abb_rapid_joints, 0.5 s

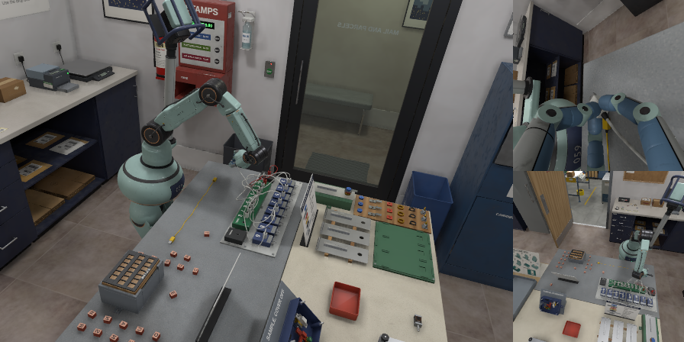R joints -1 38 103 33 82 25, 343 141 1000, -62 53 -58, 41 -42 -81, 5, tips 0 -6 142, 12 2 145, -13 2 145. Torso joints 315. Base. Camera 877 -1496 2023, -21 82 -53, 95 29 8
MoveAbsJ [-1.0,38.2,103.1,32.9,81.7,25.4], vmax, fine, tool0;
g_MoveTo 4.9;
Set_thumb [0.0,-5.6,142.0];
Set_index [12.5,1.7,145.2];
Set_middle [-12.9,2.2,145.3];
Set_torso [314.8];
Set_base [0.0,0.0,0.0];

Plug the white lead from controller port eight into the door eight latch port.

MoveAbsJ [5.4,32.7,94.5,21.4,78.8,42.2], vmax, fine, tool0;
g_MoveTo 14.9;
Set_thumb [0.0,4.4,136.0];
Set_index [-19.5,-8.5,122.2];
Set_middle [19.0,-8.0,122.3];
